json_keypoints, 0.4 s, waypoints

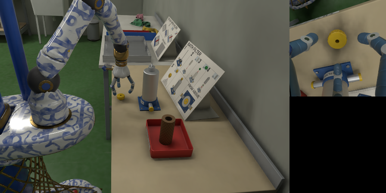R 370 262 61, 0 0 -100, 76 64 0, 79, tips 0 -47 146, 41 24 147, -41 23 146. Base. Camera 271 -787 691, 18 82 -54, 98 -18 6
{"arm": {"points": [369.1, 261.8, 181.1, 331.9, 230.2, 60.9, 407.2, 293.7, 61.2], "thumb": [0.0, -47.1, 146.2], "index": [41.2, 23.8, 146.6], "middle": [-40.9, 23.5, 146.4]}, "base": [0.0, 0.0, 0.000]}

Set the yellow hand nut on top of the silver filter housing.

{"arm": {"points": [366.5, 261.3, 143.2, 334.3, 233.3, 23.1, 399.7, 289.4, 23.4], "thumb": [0.0, -40.7, 147.1], "index": [35.5, 20.7, 146.8], "middle": [-35.8, 20.2, 147.0]}, "base": [0.2, -0.6, 0.000]}
